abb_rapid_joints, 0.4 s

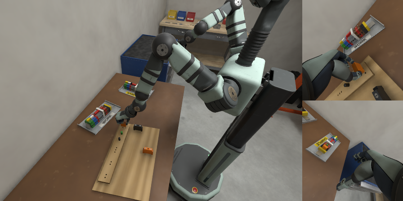R joints 150 19 54 123 55 -4 8, 461 -87 278, 0 0 -100, 100 0 0, 81, tips 13 -10 103, 18 89 104, 3 89 105, -11 90 102. L joints 130 12 -19 118 -2 26 7, 470 384 67, 0 1 -100, -89 -46 0, 15, tips 13 -19 104, 13 -57 105, 5 -37 59, -8 -34 53. Torso joints 780. Base. Camera 72 726 718, 40 -62 -68, -82 -58 5
T_ROB_R: MoveAbsJ [149.9,18.9,53.9,122.9,55.1,-4.0,8.2], vmax, fine, tool0;
T_ROB_R: g_MoveTo 80.6;
T_ROB_R: Set_thumb [12.5,-10.3,103.3];
T_ROB_R: Set_index [17.8,89.0,104.3];
T_ROB_R: Set_middle [3.3,89.5,105.3];
T_ROB_R: Set_ring [-10.5,89.9,102.2];
T_ROB_L: MoveAbsJ [129.9,12.5,-19.5,117.8,-2.4,25.6,7.4], vmax, fine, tool0;
T_ROB_L: g_MoveTo 14.6;
T_ROB_L: Set_thumb [12.5,-19.5,104.3];
T_ROB_L: Set_index [13.0,-56.8,105.1];
T_ROB_L: Set_middle [5.3,-36.6,59.4];
T_ROB_L: Set_ring [-8.1,-33.7,52.8];
Set_torso [780.5];
Set_base [0.0,0.0,0.0];

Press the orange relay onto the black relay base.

T_ROB_R: MoveAbsJ [149.9,18.8,53.8,122.8,55.1,-4.0,8.2], vmax, fine, tool0;
T_ROB_L: MoveAbsJ [132.3,9.8,-17.6,105.1,-4.3,10.4,4.1], vmax, fine, tool0;
T_ROB_L: g_MoveTo 0.1;
T_ROB_L: Set_thumb [13.6,-34.6,100.5];
T_ROB_L: Set_index [14.8,-42.5,101.2];
T_ROB_L: Set_middle [5.3,-36.6,55.2];
T_ROB_L: Set_ring [-8.2,-33.8,50.2];
Set_base [0.1,0.0,0.0];
